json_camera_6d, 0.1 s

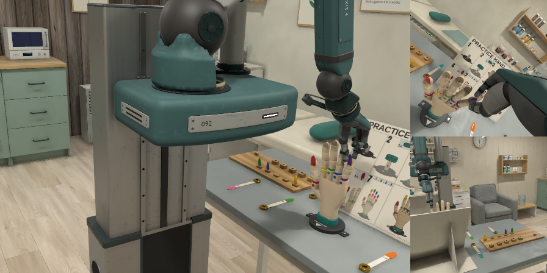R 377 49 1060, -2 93 37, 87 -16 46, 7, tips 15 31 124, 15 63 125, 7 44 71. Base. Camera 587, 5 -95 -31
{"arm": {"position": [0.377, 0.049, 1.060], "rotation": [-0.488, -0.329, 0.808, 0.872, -0.162, 0.461], "gripper": 0.007, "thumb": [0.015, 0.031, 0.124], "index": [0.015, 0.063, 0.125], "middle": [0.007, 0.044, 0.071]}, "base": [0.000, 0.000, 0.000]}

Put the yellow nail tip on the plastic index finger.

{"arm": {"position": [0.378, 0.041, 1.058], "rotation": [-0.488, -0.330, 0.808, 0.872, -0.162, 0.461], "gripper": 0.007, "thumb": [0.015, 0.031, 0.124], "index": [0.015, 0.062, 0.125], "middle": [0.006, 0.044, 0.073]}, "base": [0.000, 0.000, 0.000]}
